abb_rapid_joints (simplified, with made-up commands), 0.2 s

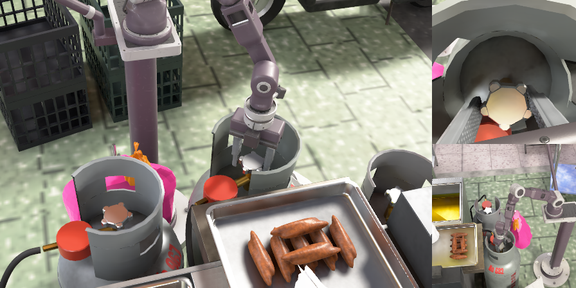R joints -12 52 25 107 -42 30 -77, 498 167 1, 0 0 -100, 62 79 0, 63. Camera 1288 -208 948, -66 24 -71, 28 96 6
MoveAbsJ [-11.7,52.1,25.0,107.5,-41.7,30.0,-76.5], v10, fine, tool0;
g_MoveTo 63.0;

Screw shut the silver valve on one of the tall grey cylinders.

MoveAbsJ [-15.5,51.4,20.2,106.6,-35.0,28.4,-61.8], v100, fine, tool0;
g_MoveTo 53.0;
